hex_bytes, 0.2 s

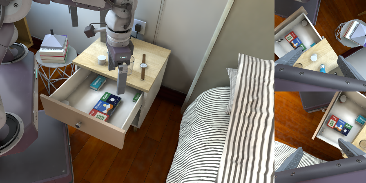R -17 466 508, 0 100 0, -31 0 95, 110. L -228 431 839, 0 100 0, -33 0 95, 110. Camera 841, 9 71 70, 99 -12 0

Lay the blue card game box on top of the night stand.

7FB8048078008008000007987179257FF80470B000
